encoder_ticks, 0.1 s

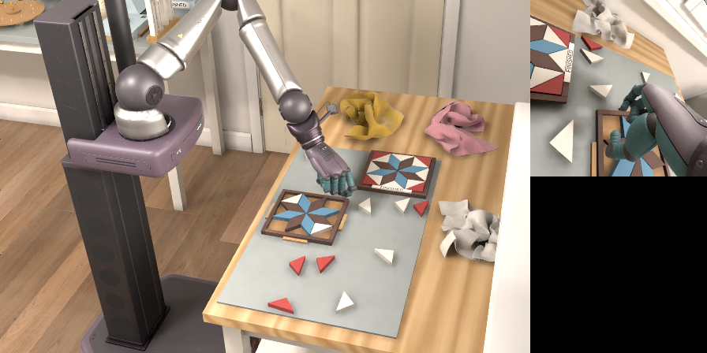R joints -65 66 -60 116 102 19 -33, 518 65 46, -1 0 -100, 88 -47 0, 22, tips 16 21 107, 17 73 108, 7 43 74, -10 41 64, -22 40 58. Torso joints 686. Base. Camera 891 -1338 1123, -30 76 -57, 94 32 -7
1312,2803,1368,3366,3209,2266,1676,22,16,21,107,17,73,108,7,43,74,-10,41,64,-22,40,58,686,0,0,2048

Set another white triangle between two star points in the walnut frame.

1384,2840,1359,3250,3229,2325,1583,21,17,21,107,17,73,108,7,43,74,-10,41,66,-22,40,58,686,0,0,2048
